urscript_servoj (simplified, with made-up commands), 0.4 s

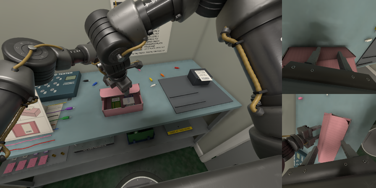R joints 128 -4 -110 108 -66 5 80, 504 15 199, 43 1 -90, -77 -52 -37, 76. L joints 100 1 -125 54 -47 44 -22, 640 26 54, -12 -36 -93, 2 -93 36, 54. Torso joints 706. Base. Head -10 47. Camera 127 -13 541, 67 -12 -73, -17 -98 0
right: servoj([2.2253, -0.0741, -1.9191, 1.8829, -1.1526, 0.0876, 1.3972])
right: rq_move(80)
left: servoj([1.7494, 0.0110, -2.1887, 0.9511, -0.8198, 0.7741, -0.3800])
left: rq_move(129)
set_torso([0.706])
set_base([0.000, 0.000, 0.0000])
set_head([-0.1748, 0.8203])

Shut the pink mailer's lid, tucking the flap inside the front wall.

right: servoj([2.1681, -0.0967, -1.9715, 1.8943, -1.1224, 0.0059, 1.4186])
right: rq_move(81)
left: servoj([1.7499, 0.0100, -2.1895, 0.9535, -0.8205, 0.7780, -0.3825])
set_base([0.000, 0.000, 0.0005])
